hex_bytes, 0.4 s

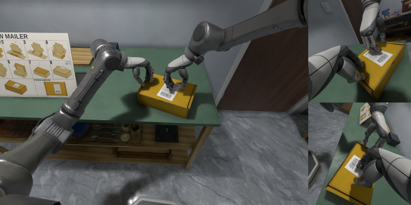R 99 447 467, 15 97 -18, -90 21 37, 35, tips 15 26 134, 25 76 135, 7 79 137, -11 77 132. L -34 457 515, 28 96 -8, -76 16 -63, 20, tips 15 -31 135, 25 -67 135, 6 -67 135, -12 -68 131. Base. Camera 560, 0 76 65, 100 0 0

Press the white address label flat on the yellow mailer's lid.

82C4F9717800800800AF58008008007FD7F28018017DB7E78007FC7F179284065F800800800D3D8057DB7F4800800800800800800800800800800800800
